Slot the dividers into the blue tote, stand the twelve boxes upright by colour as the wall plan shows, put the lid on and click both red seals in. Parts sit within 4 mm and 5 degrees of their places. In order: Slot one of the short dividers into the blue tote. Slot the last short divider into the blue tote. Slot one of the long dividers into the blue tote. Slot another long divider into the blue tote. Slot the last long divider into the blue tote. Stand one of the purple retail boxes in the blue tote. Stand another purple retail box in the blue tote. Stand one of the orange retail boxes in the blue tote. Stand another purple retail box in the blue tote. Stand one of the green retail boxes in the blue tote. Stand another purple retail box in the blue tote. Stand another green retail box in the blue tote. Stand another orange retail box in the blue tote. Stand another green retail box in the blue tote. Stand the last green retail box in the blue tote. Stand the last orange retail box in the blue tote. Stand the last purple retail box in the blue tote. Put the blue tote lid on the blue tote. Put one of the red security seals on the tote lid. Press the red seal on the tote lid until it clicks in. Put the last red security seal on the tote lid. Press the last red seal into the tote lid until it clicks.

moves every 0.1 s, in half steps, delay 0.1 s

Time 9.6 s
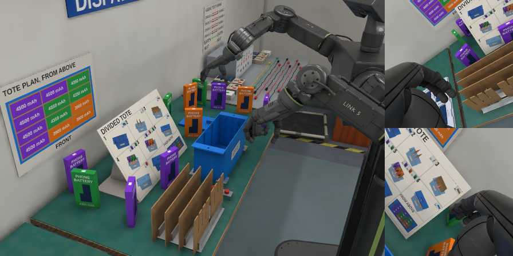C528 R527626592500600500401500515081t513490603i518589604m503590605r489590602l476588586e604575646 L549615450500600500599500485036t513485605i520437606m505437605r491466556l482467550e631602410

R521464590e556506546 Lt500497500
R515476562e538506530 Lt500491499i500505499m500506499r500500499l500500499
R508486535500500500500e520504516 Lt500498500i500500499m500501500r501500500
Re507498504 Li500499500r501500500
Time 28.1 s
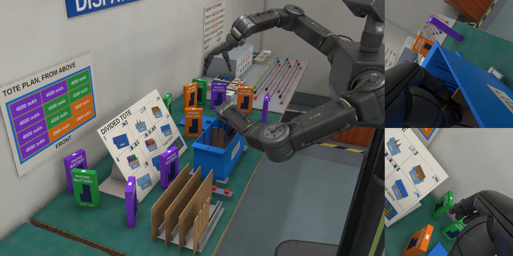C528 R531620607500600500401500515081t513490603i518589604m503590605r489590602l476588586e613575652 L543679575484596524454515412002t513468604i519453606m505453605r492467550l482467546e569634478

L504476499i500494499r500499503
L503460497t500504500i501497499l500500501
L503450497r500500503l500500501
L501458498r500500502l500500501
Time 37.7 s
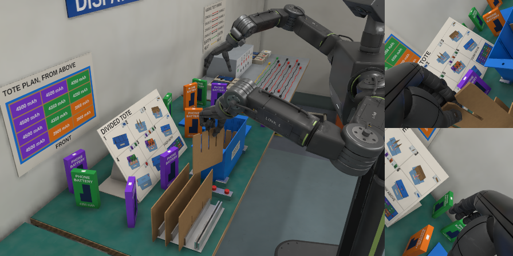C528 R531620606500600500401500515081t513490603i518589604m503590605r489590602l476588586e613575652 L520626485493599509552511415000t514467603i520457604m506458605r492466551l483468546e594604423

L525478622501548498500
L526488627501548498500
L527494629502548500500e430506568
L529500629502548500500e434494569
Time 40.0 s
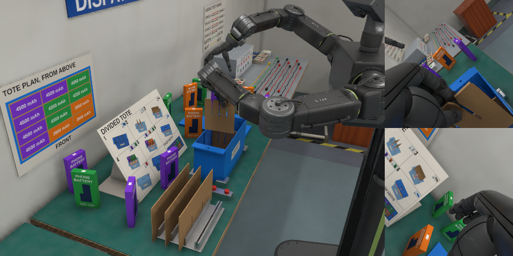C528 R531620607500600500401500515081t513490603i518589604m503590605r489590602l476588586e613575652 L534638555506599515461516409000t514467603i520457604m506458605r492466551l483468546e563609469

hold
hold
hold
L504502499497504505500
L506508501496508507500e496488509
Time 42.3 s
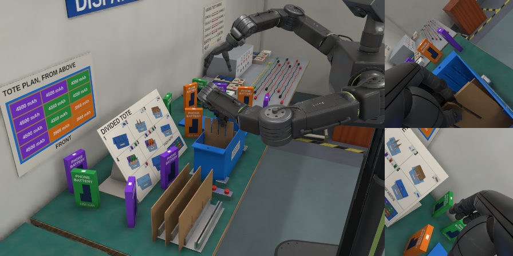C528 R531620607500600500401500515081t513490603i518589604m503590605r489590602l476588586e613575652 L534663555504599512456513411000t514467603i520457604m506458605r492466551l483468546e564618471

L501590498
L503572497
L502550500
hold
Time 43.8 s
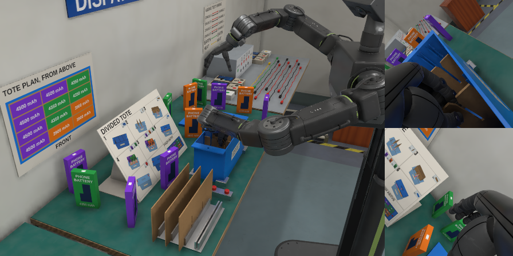C528 R531620607500600500401500515081t513490603i518589604m503590605r489590602l476588586e613575652 L534679555503599512456512411003t514470604i520454605m506455605r492466551l483468546e566625474

L502460500t499504500m500494500l500500503
L502450500t499501500r500500502l500500502
L501458498i500498500r500500502
hold
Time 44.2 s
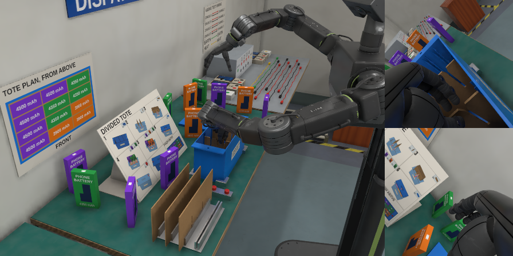C528 R531620607500600500401500515081t513490603i518589604m503590605r489590602l476588586e613575652 L534673555503599512456512411014t513475604i520449605m506448605r492466554l482468548e565622472

Ll500499501
Li499500501
L502498500r500500501
Ll500500501
L501486498t500506500i500494500m500493500l500500501
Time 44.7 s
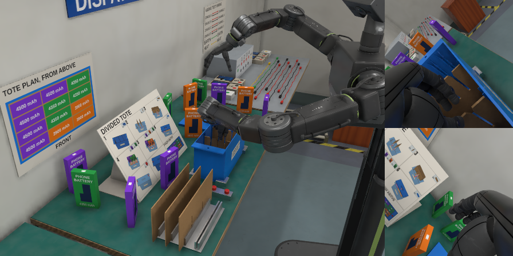C528 R531620607500600500401500515081t513490603i518589604m503590605r489590602l476588586e613575652 L534671555503599512456512411014t513474604i520447606m506447605r492466555l482467549e565622472

L501464496i500493500e495478495
L496444482500492500500
L487434464498480500500t500503500
L478446442498466500500
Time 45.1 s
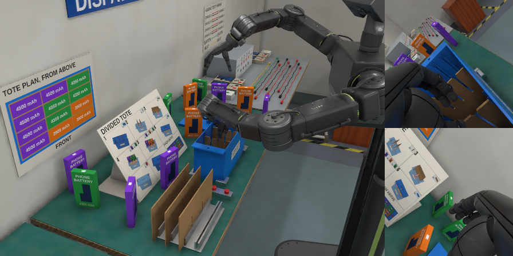C528 R531620607500600500401500515081t513490603i518589604m503590605r489590602l476588586e613575652 L533666554503599512458512410026t513480604i520441606m506441605r492466556l482467550e564618469

L470468427498458500500
L466488418498452500500
L466500416500452500500e526486428
L464504416500450498500
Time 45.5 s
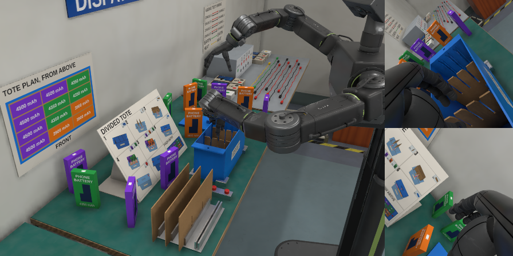C528 R531620607500600500401500515081t513490603i518589604m503590605r489590602l476588586e613575652 L528661543500599511480511403028t512481604i520440606m506441605r492466556l482467550e568615456

L464506416500450500500
L466506416498450500500
L466506416498450500500
L466504416500452500500
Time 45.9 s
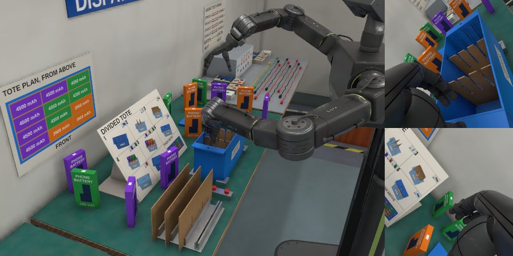C528 R531620607500600500401500515081t513490603i518589604m503590605r489590602l476588586e613575652 L522662529497599510508511401028t512481604i520440606m506441605r492466556l482467550e573613445

L466506416500450500500
L466506416500450502500
L466506416500450502500e530486460
L464504416502452501500e527484465
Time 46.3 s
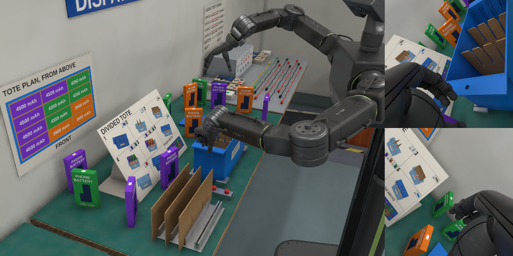C528 R531620606500600500401500515081t513490603i518589604m503590605r489590602l476588586e613575652 L516663515494599509536511407028t512481604i520440606m506441605r492466556l482467550e579611437

L464504416502452501500
L466506418502450501500
L466506418502450501500
L466504418502450501500
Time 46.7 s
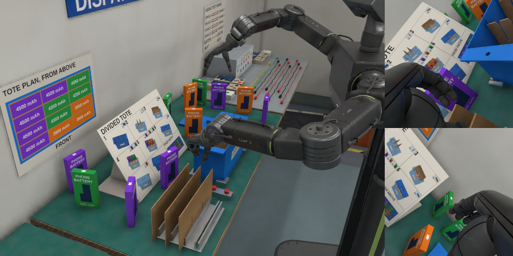C528 R531620606500600500401500515081t513490603i518589604m503590605r489590602l476588586e613575652 L509664501491599509560512421028t512481604i520440606m506441605r492466556l482467550e584609432

L464504416503450503500
L464504418503452503500
L464504418503452503500
L470504425502456501500
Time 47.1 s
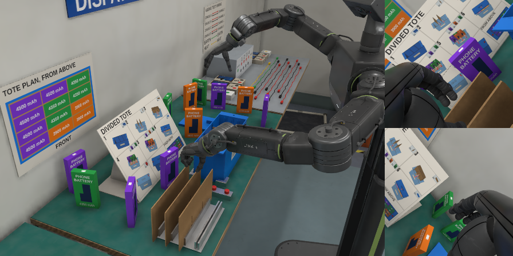C528 R531620606500600500401500515081t513490603i518589604m503590605r489590602l476588586e613575652 L503665488488599508579514441028t513481604i520440606m506441605r492466556l482467550e587609429

L475504436502462501500
L484502457502472501500
L490500476
hold
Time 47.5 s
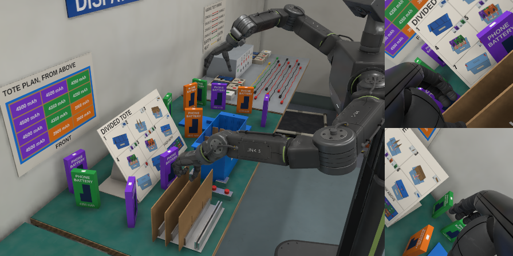C528 R531620606500600500401500515081t513490603i518589604m503590605r489590602l476588586e613575652 L499666478486599507590516458028t513481604i520440606m506441605r492466556l482467550e589609428

hold
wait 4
L503498503
hold
hold
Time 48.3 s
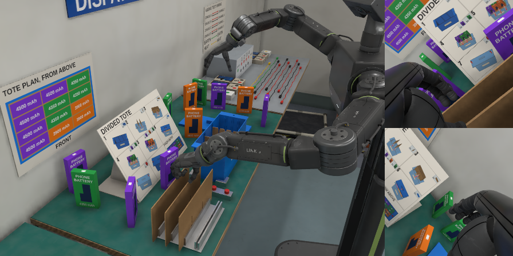C528 R531620606500600500401500515081t513490603i518589604m503590605r489590602l476588586e613575652 L498666477486599507590516460028t513481604i520440606m506441605r492466556l482467550e589609428

hold
L507528503t500498500i500504500m499503500
L507556504t500496500i500506500m499505500
L507572504t500496500i500506500m500505500e487522515
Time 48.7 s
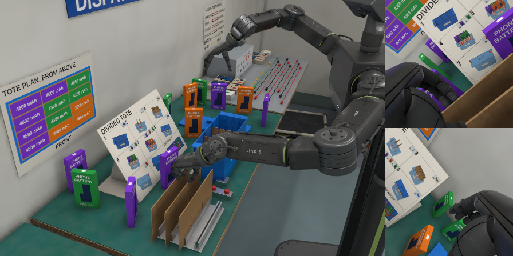C528 R531620606500600500401500515081t513490603i518589604m503590605r489590602l476588586e613575652 L499669477486599506590516460024t513480604i520444606m505443605r492466556l482467550e588611428

L505564503t500496500i500506499m500505500
L504542501t500497500i500506499m500505500
Lt500497500i500505500m500505500
Lt500497500i500504500m500505500
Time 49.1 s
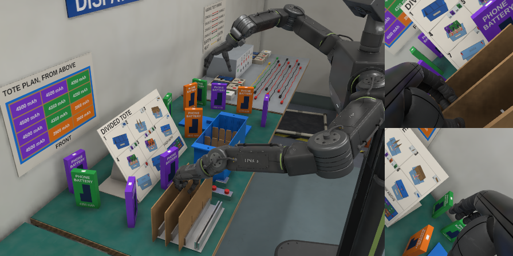C528 R531620606500600500401500515081t513490603i518589604m503590605r489590602l476588586e613575652 L499678478486599507590516460013t513475604i520451605m505449605r492466556l482467550e587613430

Lt500496500i500504500m500505500
L502500501t500496500i500505500m500505500
Lt500496500i500505500m500505500
Lt500496500i500504500m500505500
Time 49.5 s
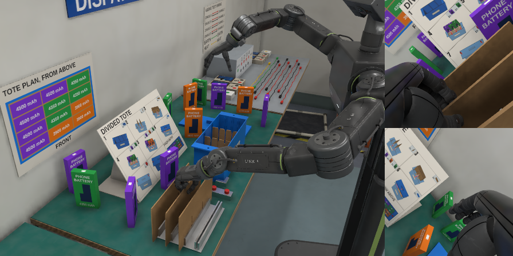C528 R531620606500600500401500515081t513490603i518589604m503590605r489590602l476588586e613575652 L499678478486599507590516460003t513471604i520456606m505455605r492466556l482467550e587613430

Lt500496500m500503500
Lt500495499i499503499m500503499
Lt502483493i498509496m499508495r500500498l500500498
Lt503473486i496514493m499513491l501500498
L502498500t504471484i496515492m499514490r500500497
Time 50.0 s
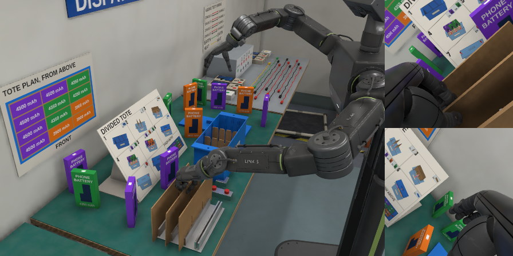C528 R531620606500600500401500515081t513490603i518589604m503590605r489590602l476588586e613575652 L499678478486599507590516460000t513468604i520458605m505458605r492466554l482467549e587613430

Lt504471485i495515493m499515491l501500498
Li495516492r500500498
Ll501501498
hold
Li495515492
hold
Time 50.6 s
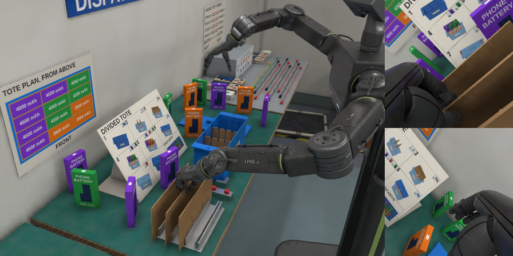C528 R531620606500600500401500515081t513490603i518589604m503590605r489590602l476588586e613575652 L499678478486599507590516460000t513468604i520458605m505458605r492467552l483468546e587613430

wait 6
L502486501
L502474501
L502454501
L502438501
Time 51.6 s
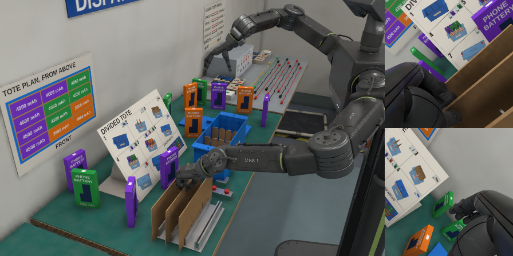C528 R531620606500600500401500515081t513490603i518589604m503590605r489590602l476588586e613575652 L499675478486599507590516460000t513468604i520458605m505458605r492467552l483468546e588612429

L502414500
L504398501
L505378505
L507366513
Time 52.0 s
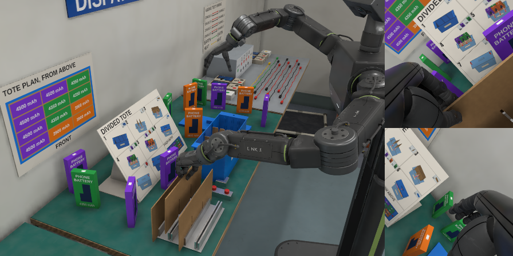C528 R531620606500600500401500515081t513490603i518589604m503590605r489590602l476588586e613575652 L499660478485599507590516460000t513468604i520459605m505458605r492467552l483468546e590607427

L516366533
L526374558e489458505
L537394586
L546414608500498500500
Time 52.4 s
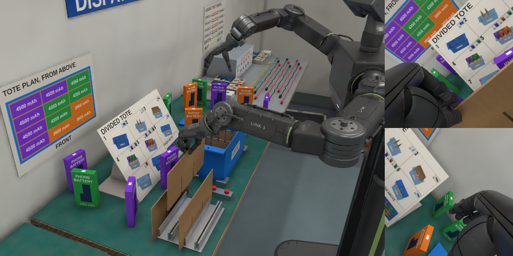C528 R531620606500600500401500515081t513490603i518589604m503590605r489590602l476588586e613575652 L502640485485599506590516460000t513468604i520459605m505458605r492467552l483468546e589601427

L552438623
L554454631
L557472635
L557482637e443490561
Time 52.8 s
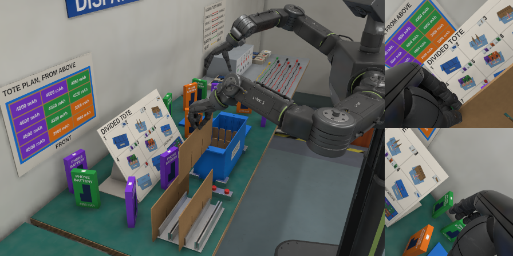C528 R531620606500600500401500515081t513490603i518589604m503590605r489590602l476588586e613575652 L510631506485599506591516461000t513468604i520459605m505458605r492467552l483468546e582598433

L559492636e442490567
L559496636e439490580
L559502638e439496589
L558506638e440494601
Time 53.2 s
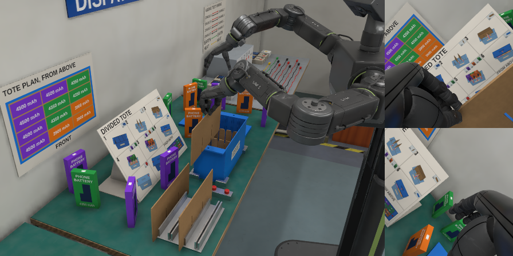C528 R531620606500600500401500515081t513490603i518589604m503590605r489590602l476588586e613575652 L520630528485599506591516461000t513468604i520459605m505458605r492467552l483468546e573597445

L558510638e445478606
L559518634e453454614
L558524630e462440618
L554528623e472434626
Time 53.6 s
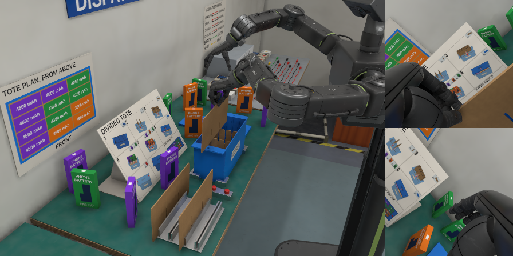C528 R531620607500600500401500515081t513490603i518589604m503590605r489590602l476588586e613575652 L529633551485599506591516461000t513468604i520459605m505458605r492467552l483468546e564591463

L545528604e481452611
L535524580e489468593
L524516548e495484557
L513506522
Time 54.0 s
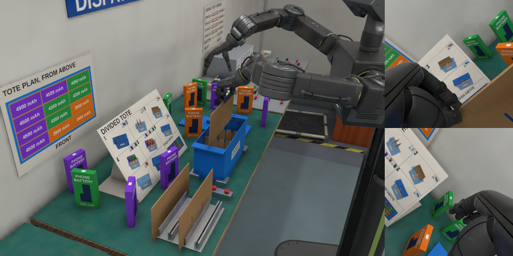C528 R531620607500600500401500515081t513490603i518589604m503590605r489590602l476588586e613575652 L535638566485599506591516461000t513468604i520459605m505458605r492467552l483468546e562584479

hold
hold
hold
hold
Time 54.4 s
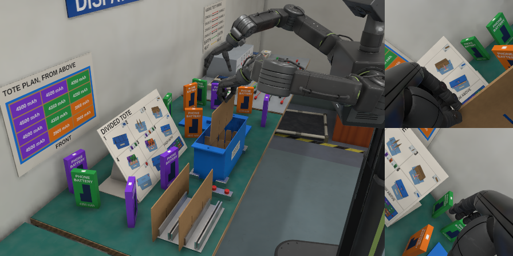C528 R531620607500600500401500515081t513490603i518589604m503590605r489590602l476588586e613575652 L535638567485599506590516460000t513468604i520459605m505458605r492467552l483468546e562584480

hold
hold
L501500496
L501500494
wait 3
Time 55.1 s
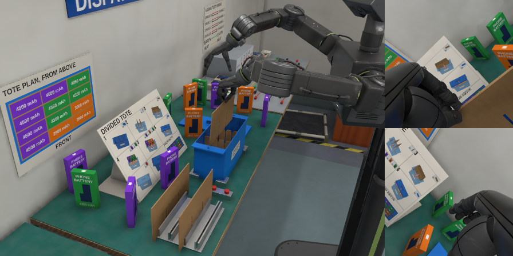C528 R531620607500600500401500515081t513490603i518589604m503590605r489590602l476588586e613575652 L535638566485599506590516461000t513468604i520459605m505458605r492467552l483468546e562584479

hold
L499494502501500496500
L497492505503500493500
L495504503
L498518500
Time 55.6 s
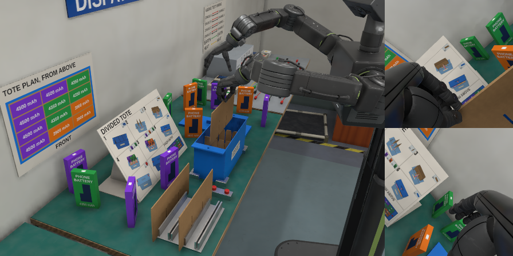C528 R531620607500600500401500515081t513490603i518589604m503590605r489590602l476588586e613575652 L534638567488599507591514461000t513468604i520459605m505458605r492467552l483468546e562584479

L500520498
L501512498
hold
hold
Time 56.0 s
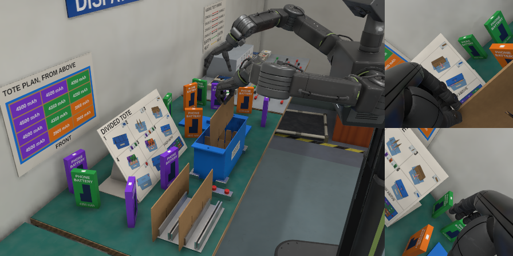C528 R531620607500600500401500515081t513490603i518589604m503590605r489590602l476588586e613575652 L534640567488599507591513461000t513468604i520459605m505458605r492467552l483468546e561586480

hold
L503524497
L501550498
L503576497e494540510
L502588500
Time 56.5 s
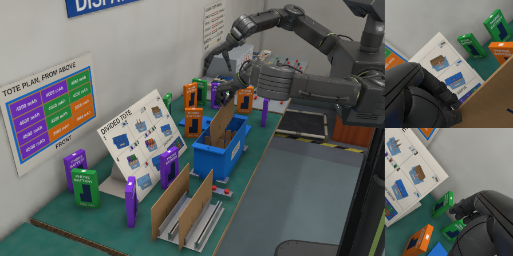C528 R531620607500600500401500515081t513490603i518589604m503590605r489590602l476588586e613575652 L534645567488599507591514461000t513468604i520459605m505458606r492467552l483468546e561589480

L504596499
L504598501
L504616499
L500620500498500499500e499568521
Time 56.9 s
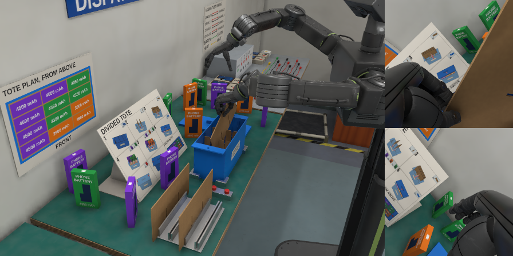C528 R532619606500600500401500515081t513490603i518589604m503590605r489590602l476588586e613576652 L535657567488599508591514461000t511467603i520458605m505458605r492467552l483468546e560598482

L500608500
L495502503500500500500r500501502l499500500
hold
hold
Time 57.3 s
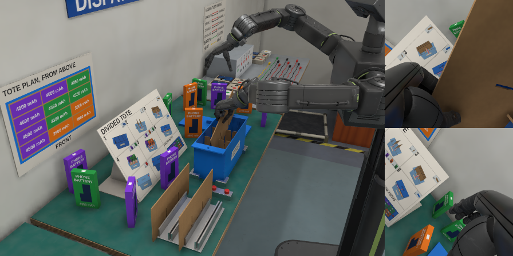C528 R531620606500600500401500515081t513490603i518589604m503590605r489590602l476588586e612576652 L534660567487599507591515461000t511468604i520459605m505458605r492465550l483469546e560598482

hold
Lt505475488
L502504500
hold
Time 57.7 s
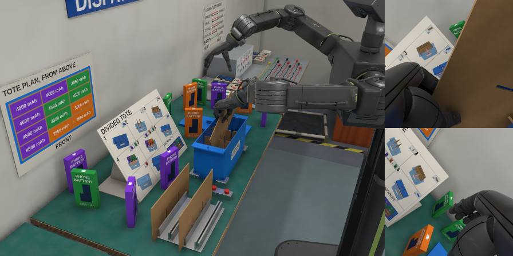C528 R531620606500600500401500515081t513490603i518589604m503590605r489590602l476588586e613576652 L533660567487599508591515461000t511468604i520459605m505459605r492466550l482469546e560598481

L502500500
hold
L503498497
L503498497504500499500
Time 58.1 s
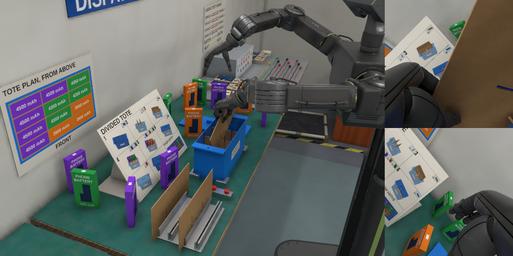C528 R531620607500600500401500515081t513490603i518589604m503590605r489590602l476588586e613576652 L533660567487599507591515461000t511468604i520459605m505459605r492466551l482469546e560598481

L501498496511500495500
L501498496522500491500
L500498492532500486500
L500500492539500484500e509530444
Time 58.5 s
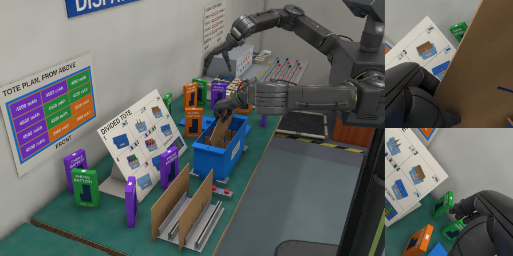C528 R531620607500600500401500515081t513490603i518589604m503590605r489590602l476588586e613575652 L533660567490598514591514462000t511468604i520459605m505459605r492466551l482469546e561600477

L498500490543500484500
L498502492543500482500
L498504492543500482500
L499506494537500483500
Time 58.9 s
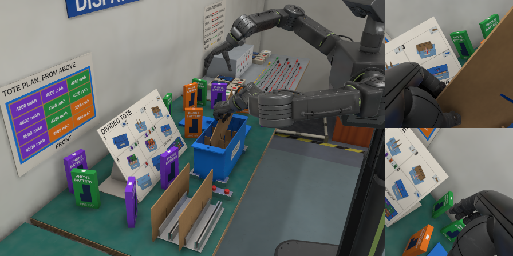C528 R531620607500600500401500515081t513490603i518589604m503590605r489590602l476588586e613575652 L533659566499593536593514465000t511470604i520460605m505460605r492465549l482468546e563605467

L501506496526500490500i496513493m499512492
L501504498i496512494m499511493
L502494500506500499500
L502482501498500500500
